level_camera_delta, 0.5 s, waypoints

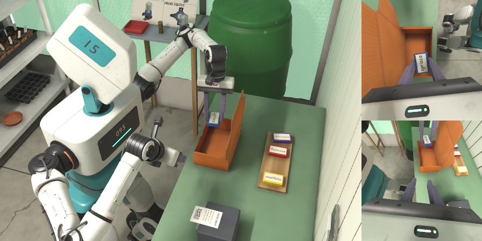R -54 926 838, 33 77 55, 85 0 -52, 38. L 86 969 1068, -3 98 -18, -98 1 19, 45. Base. Camera 1105, -3 68 74, 100 4 0

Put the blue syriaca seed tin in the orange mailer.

R500500500500500500500 L490535428499515501489 B500500500
